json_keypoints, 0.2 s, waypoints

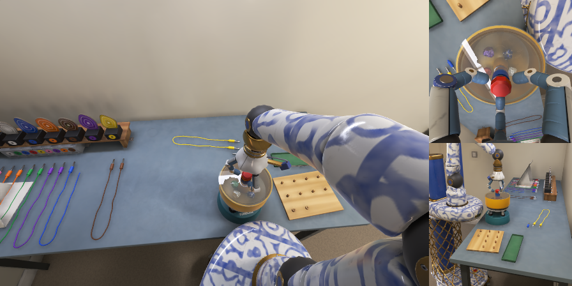R 307 164 220, 0 0 -100, -87 49 0, 44, tips 0 -30 133, 26 15 133, -26 15 133. Base. Head 19 52. Camera 11 175 753, 58 20 -79, 32 -95 0
{"arm": {"points": [307.1, 164.6, 339.7, 334.7, 148.4, 219.6, 278.7, 179.9, 219.7], "thumb": [0.0, -30.0, 132.5], "index": [26.4, 15.3, 132.9], "middle": [-26.0, 14.6, 132.9]}, "base": [0.0, 0.0, 0.000], "head": [0.328, 0.909]}

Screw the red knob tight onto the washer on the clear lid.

{"arm": {"points": [307.3, 164.0, 340.3, 338.7, 163.7, 220.2, 274.4, 164.8, 220.5], "thumb": [0.0, -29.9, 131.5], "index": [26.4, 15.3, 133.0], "middle": [-25.9, 14.5, 133.0]}, "base": [0.4, 0.2, 0.000]}
